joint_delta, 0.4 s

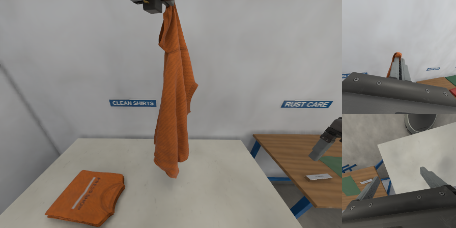R joints -13 134 15 110 -69 39 129, 408 -484 561, 0 0 -100, 0 100 0, 110. L joints 151 17 -100 94 -54 -20 -24, 587 24 960, 94 -33 -4, -33 -94 0, 3. Torso joints 933. Base. Head 2 30. Camera 141 3 854, 86 3 -50, 3 -100 0

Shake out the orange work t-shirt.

R500500500500500500500500 L500501500501501499500500 B500500500 E500500
